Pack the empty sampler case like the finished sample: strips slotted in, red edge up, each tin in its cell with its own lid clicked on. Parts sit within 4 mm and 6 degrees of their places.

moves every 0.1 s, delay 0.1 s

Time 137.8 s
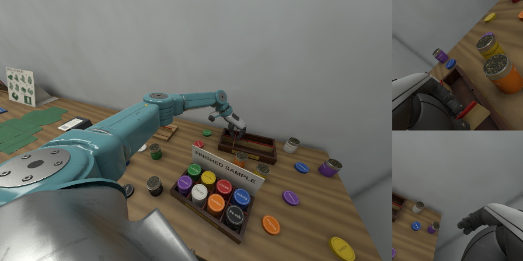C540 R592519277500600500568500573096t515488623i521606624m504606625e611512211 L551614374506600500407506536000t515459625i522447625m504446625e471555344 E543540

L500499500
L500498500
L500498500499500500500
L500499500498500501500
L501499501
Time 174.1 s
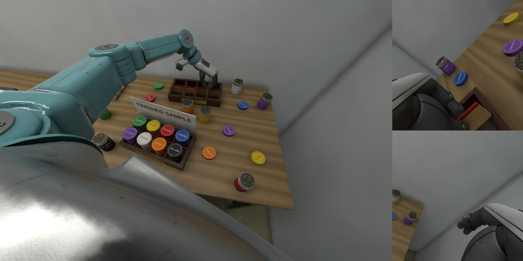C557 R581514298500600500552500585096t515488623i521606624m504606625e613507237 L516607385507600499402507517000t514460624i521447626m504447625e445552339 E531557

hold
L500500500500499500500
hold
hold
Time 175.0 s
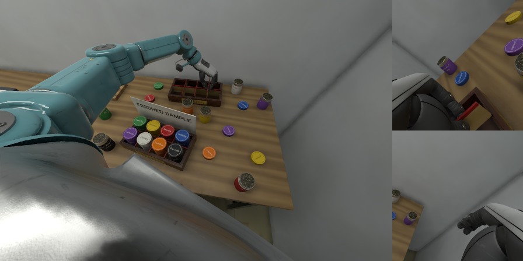C556 R581514298500600500552500586096t515488623i521606624m504606625e613507237 L516608385507600501401507515000t514460624i521447626m504447625e444552339 E531557

L500503500
hold
hold
L500500500
L500497500
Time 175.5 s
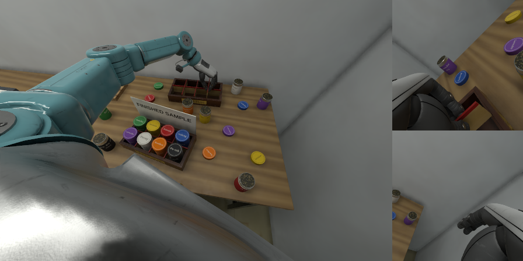C556 R581514298500600500552500586096t515488623i521606624m504606625e613507237 L516608385507600501401507515000t514460624i521447626m504447625e444552339 E531557

hold
hold
hold
L500500500500500499500
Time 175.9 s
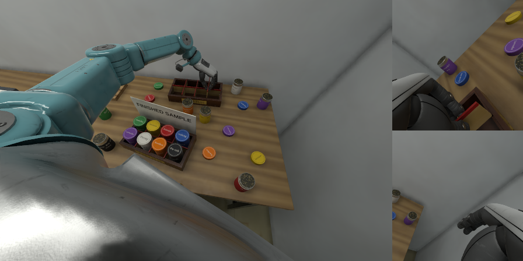C556 R581514298500600500552500585096t515488623i521606624m504606625e613507237 L516607385507600501401507515000t514460624i521447626m504447625e443552339 E531557

L500500500500499498500
hold
hold
hold
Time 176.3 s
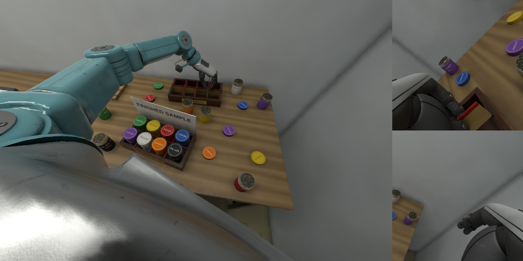C557 R581514298500600500552500586096t515488623i521606624m504606625e613507237 L516607385509600501401509514000t514460624i521447626m504447625e443552338 E531557

hold
L500501500
L500501500499500499500
hold
L500500500500500500500
hold
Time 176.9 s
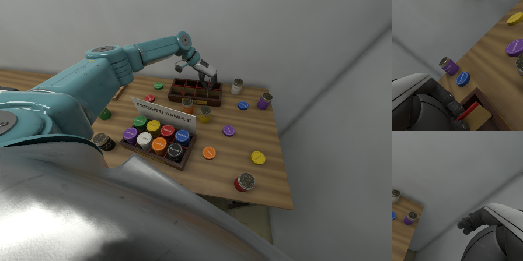C557 R581514298500600500552500586096t515488623i521606624m504606625e613507237 L516608385510600500402510514000t514460624i521447626m504447625e443553338 E531557

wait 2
L500500501
L500501501
L501502500
hold
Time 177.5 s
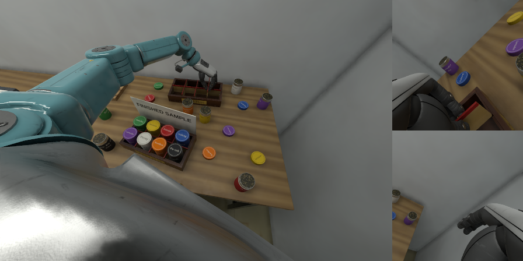C557 R581514298500600500552500586096t515488623i521606624m504606625e613507237 L516608385510600500401509514000t514460624i521447626m504447625e443553338 E531557

L500502500
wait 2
L500500500
L500498500
L500497500t501488496i500509496m501506497
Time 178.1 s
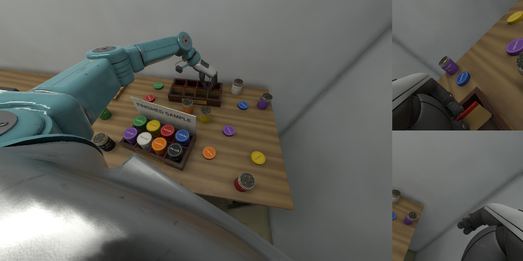C556 R581514298500600500552500586096t515488623i521606624m504606625e613507237 L516608385510600500401509514000t514460624i521447626m504447625e443553338 E531557

hold
hold
hold
hold
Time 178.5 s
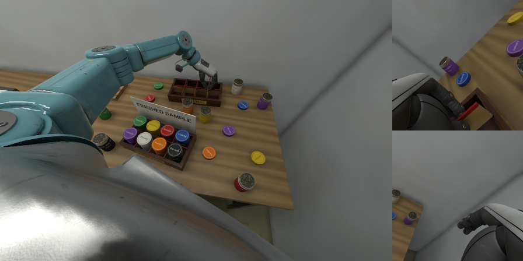C556 R581514298500600500552500585096t515488623i521606624m504606625e613507237 L516607385509600500401509514000t514461624i522448625m504447625e443552339 E531557

L499500500501499500500
L499500500501498499500
L500501499501498499500
hold
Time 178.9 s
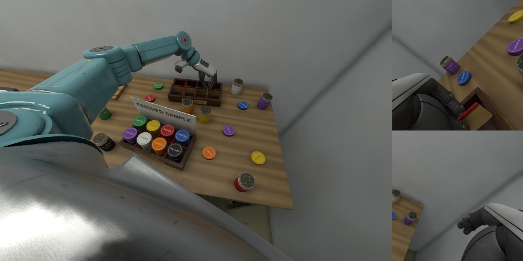C557 R581514298500600500552500586096t515488623i521606624m504606625e613507237 L516607385510599501401510512000t514461624i522448625m504447625e441553338 E531557

L500500500501499500500
hold
L500500500500500500500
L500500500
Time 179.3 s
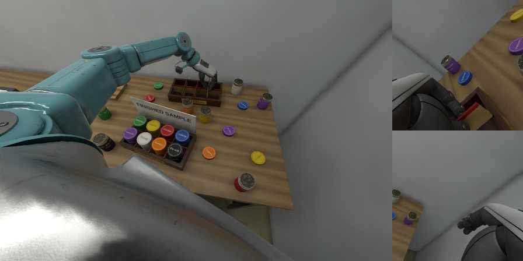C557 R581514298500600500552500586096t515488623i521606624m504606625e613507237 L516607385510599502401510512000t514461624i522448625m504447625e440553338 E531557

hold
hold
L500500500501499500500
L500501500t502488496
L500502500
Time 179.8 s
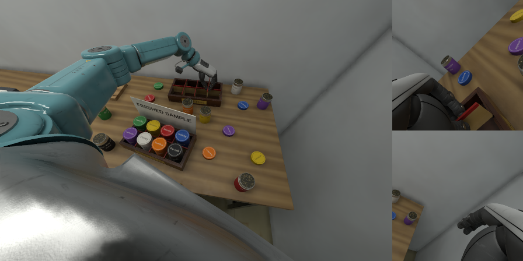C557 R581514298500600500552500586096t515488623i521606624m504606625e613507237 L516607385510599503401510511000t514461624i522448625m504447625e440553338 E531557

L500503500
L501503500
L500503500
L500503500500500501500
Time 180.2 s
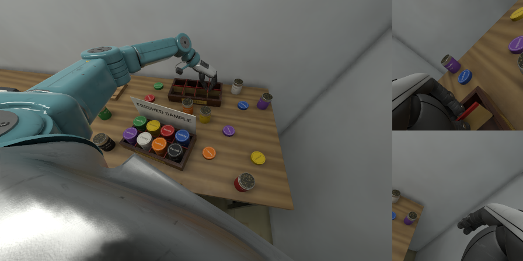C556 R581514298500600500552500586096t515488623i521606624m504606625e613507237 L516608385510599503401510511000t515461624i522448625m504447625e440553338 E531557

hold
hold
hold
L499500500
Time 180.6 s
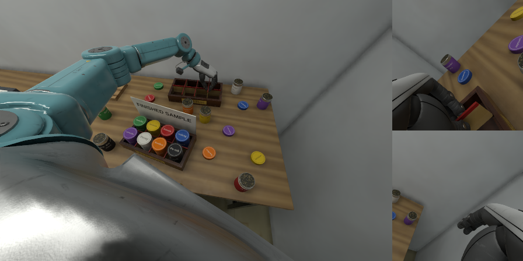C556 R581514298500600500552500586096t515488623i521606624m504606625e613507237 L516608386510599503401509511000t515461624i522448625m504447625e441553338 E531557

L499498500
hold
L500498500
hold
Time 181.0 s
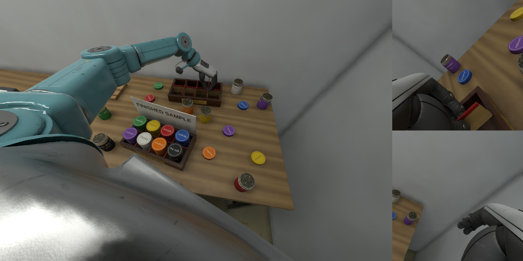C557 R581514298500600500552500585096t515488623i521606624m504606625e613507237 L516608385509600503401509511000t515461624i522448625m504447625e440553338 E531557

hold
hold
L500500501500501500500
hold
L501500500500501500500
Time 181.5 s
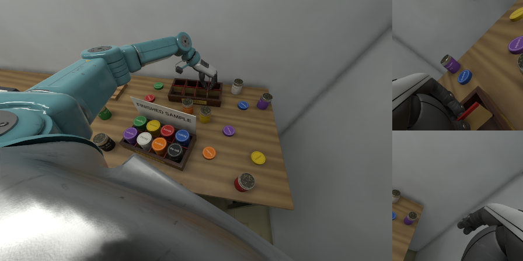C557 R581514298500600500552500585096t515488623i521606624m504606625e613507237 L516608386510600503401509512000t515461624i522448625m504447625e440552338 E531557

hold
hold
hold
L500501500
L500502500
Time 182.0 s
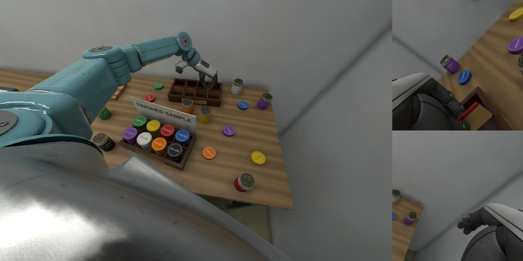C557 R581514298500600500552500586096t515488623i521606624m504606625e613507237 L516608385510600503401509512000t515461624i522448625m504447625e441553338 E531557

L500503500
L500503500
L500503500
hold
hold
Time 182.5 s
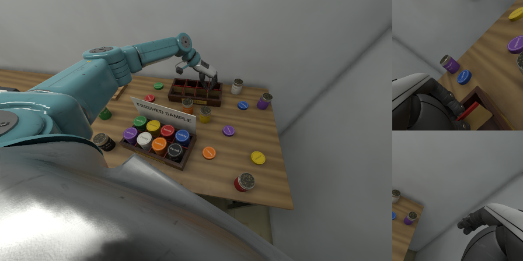C556 R581514298500600500552500586096t515488623i521606624m504606625e613507237 L516608386510599503401509512000t515461624i522448625m504447625e441553338 E531557

L500500500
L500498500
L500498500
hold
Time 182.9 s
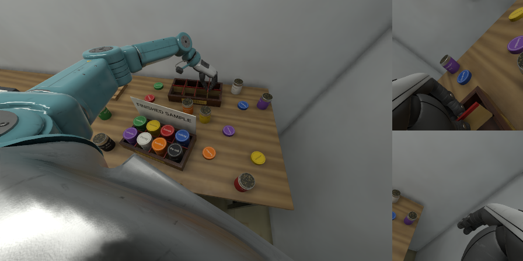C557 R581514298500600500552500585096t515488623i521606624m504606625e613507237 L516608385509600503401509512000t515461624i522448625m504447625e441553338 E531557

hold
hold
L499500500500500501500
hold
hold
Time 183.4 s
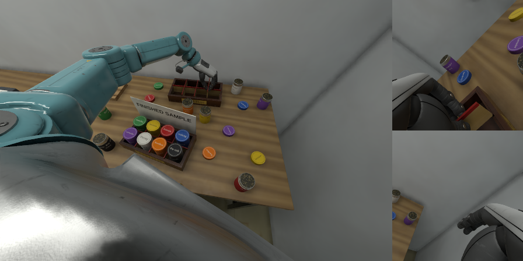C557 R581514298500600500552500585096t515488623i521606624m504606625e613507237 L516608385509600503401508512000t515461624i522448625m504447625e441553338 E531557

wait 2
Lt503487496
hold
L501501500
L501502500
L500503500
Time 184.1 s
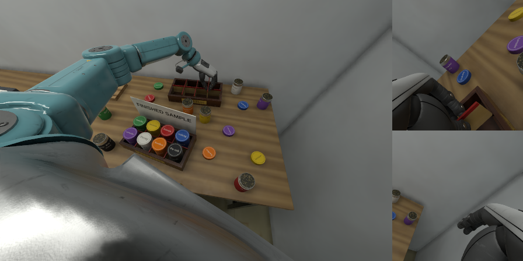C557 R581514298500600500552500586096t515488623i521606624m504606625e613507237 L516608385509600503401508512000t515461624i522448625m504447625e441552338 E531557

L500503500
hold
hold
hold
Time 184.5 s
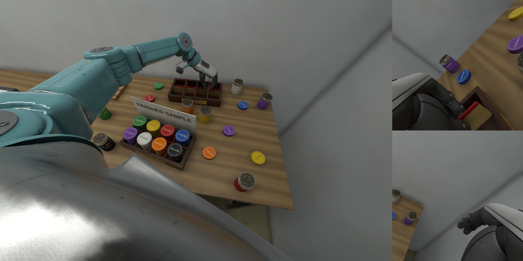C556 R581514298500600500552500586096t515488623i521606624m504606625e613507237 L516608386509600503401508512000t515461624i522448625m504447625e442553338 E531557

L499500500e500496501
L499498500
L500498500
hold
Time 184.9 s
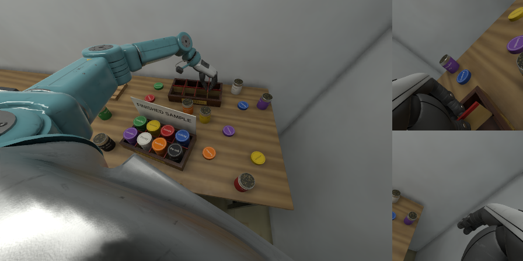C557 R581514298500600500552500586096t515488623i521606624m504606625e613507237 L516608386509600503401508512000t515461624i522448625m504447625e441552338 E531557

L500499500
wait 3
L500500500500501501500
hold
L501501500500502501500
